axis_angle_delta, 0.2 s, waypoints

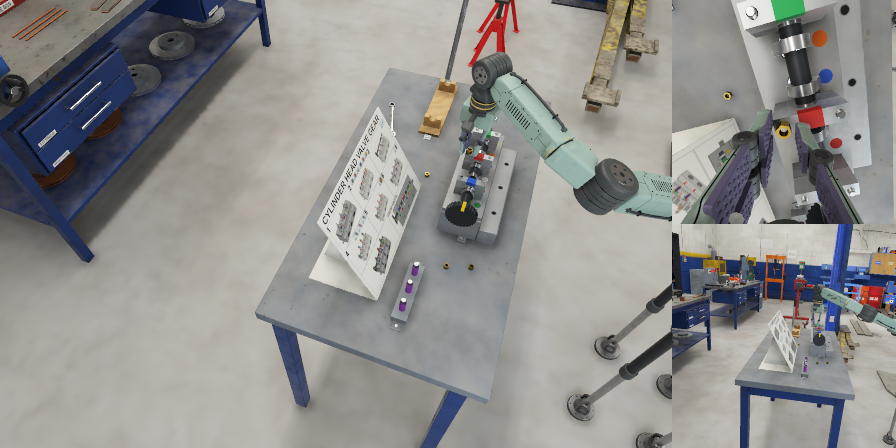R 796 147 180, 0 0 -100, -100 -1 0, 21. Base. Camera 499 1117 1107, 38 -47 -80, -80 -60 -3

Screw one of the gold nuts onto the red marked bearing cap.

position: -0.1 -0.1 0.1; rotation: 0.00 0.00 1.00 29.1
base: 0.0 0.0 0.0
